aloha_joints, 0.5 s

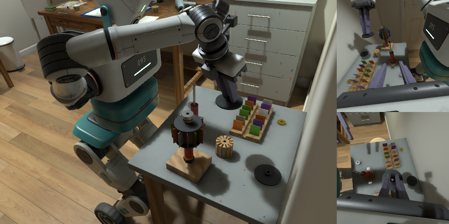R joints 139 26 -119 84 -38 70 -25, 497 -49 224, 14 39 -91, 94 -33 0, 17. L joints 126 94 -102 131 -38 65 -43, 317 175 183, 14 -83 -54, -99 -17 0, 46. Torso joints 200. Base. Camera 686 -653 652, -44 65 -61, 86 51 -7
[2.196, 1.641, -1.780, 2.279, -0.671, 1.143, -0.751, 0.36, 2.421, 0.455, -2.075, 1.463, -0.657, 1.215, -0.432, 0.13, 0.200, 0.000, 0.000, 0.000]

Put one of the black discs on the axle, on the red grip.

[2.196, 1.640, -1.780, 2.279, -0.670, 1.143, -0.750, 0.36, 2.681, 0.439, -2.000, 1.851, -0.661, 1.069, 0.156, 0.00, 0.200, 0.000, 0.000, 0.000]
